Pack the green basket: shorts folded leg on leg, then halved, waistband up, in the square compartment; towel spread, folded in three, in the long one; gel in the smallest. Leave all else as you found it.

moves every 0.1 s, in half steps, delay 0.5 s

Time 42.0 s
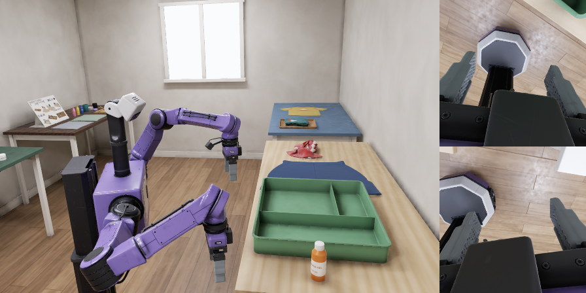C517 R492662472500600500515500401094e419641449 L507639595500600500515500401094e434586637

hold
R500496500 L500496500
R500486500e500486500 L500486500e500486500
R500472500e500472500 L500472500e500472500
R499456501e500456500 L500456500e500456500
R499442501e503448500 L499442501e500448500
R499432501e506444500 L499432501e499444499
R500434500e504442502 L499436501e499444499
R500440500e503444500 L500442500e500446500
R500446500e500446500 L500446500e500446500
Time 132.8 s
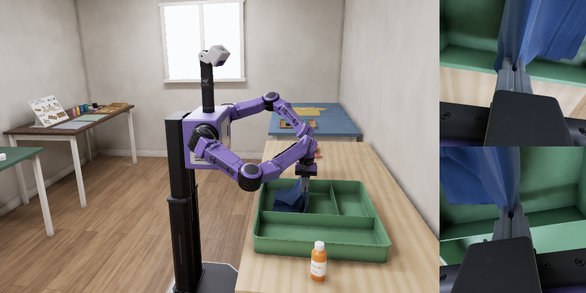C517 R593675626499600499598501481005e526634579 L604675681500600500402500520004e571592754

R543550493 L543552493
R540548493 L540550493
R539546492 L540548493
R536542492 L537542493
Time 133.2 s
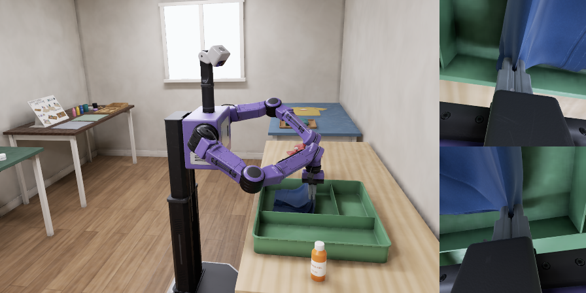C517 R601684625499600500598501481005e528639584 L612684679500600500402500520004e573599749

R534538493e514506533 L534538493
R530532494 L530532494
R524526494 L524526497
R519518497 L517518498
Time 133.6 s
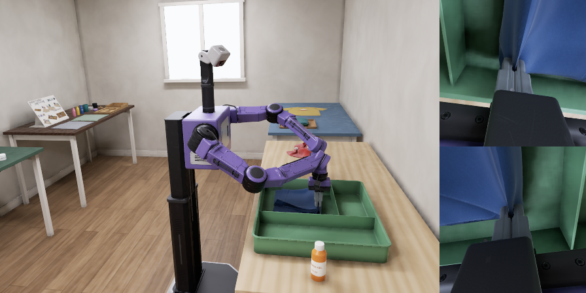C517 R607691624499600500598501481005e531642590 L618691678500600500402500520004e574607743

R513510496 L511514498
R509506498 L507508499500500500500
hold
hold
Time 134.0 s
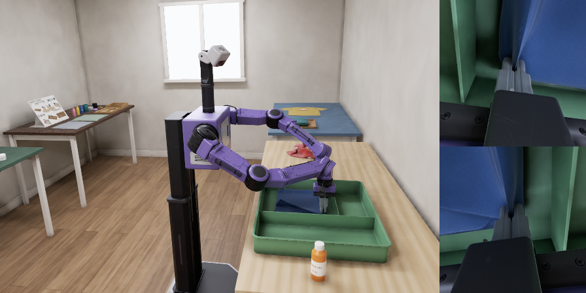C517 R613699622499600500598501481005e534642596 L624699677500600500402500520004e573613736

hold
hold
R500502500500500500511 L501502499500500500512
R501502499500502500500
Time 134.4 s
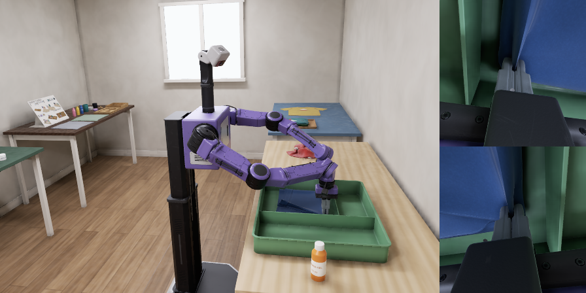C517 R615700622500600500598500481005e535642598 L626700676500600500402500520004e572616733

R501500499501502499523 L501500499500500500519
R501498499 L500496500
R500496500 L500494500
R500492500 L500490500
R503488500 L503488500
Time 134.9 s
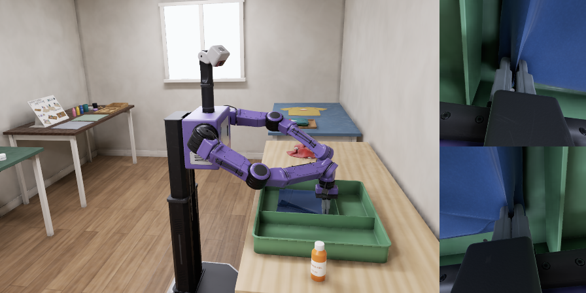C517 R615700622500600500598500481005e535642598 L627701676500600500402500520016e572616733

R507484499 L507484499
R511478498 L511478498
R514468498 L513470496
R513458496e511484506 L511458498
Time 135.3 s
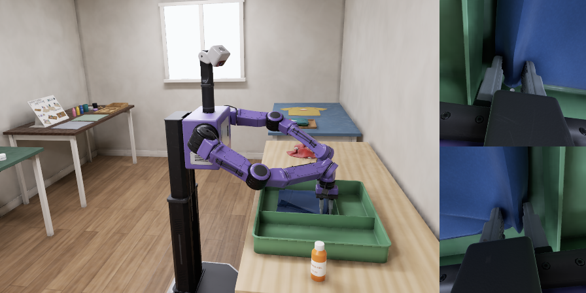C517 R615700622500600500598500480028e535642598 L627700676500600500402500520028e572616733

R506444500e508484500 L507444499
R499430501500500500512e505482490 L499430501500500500512e503466521
R486414497e500472470 L490414507
R475404490500500500530e495460453 L478404512500500500528
